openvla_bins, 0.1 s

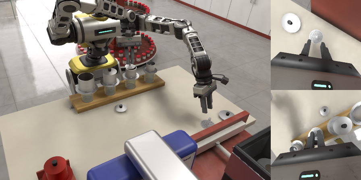R -26 -136 1135, 5 97 24, -97 11 -23, 10. L 316 80 1040, 21 91 35, -70 39 -60, 33. Base. Camera 737, 4 -81 -58

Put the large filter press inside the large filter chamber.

129 126 135 127 127 128 1 132 132 125 127 129 127 77 128 128 128
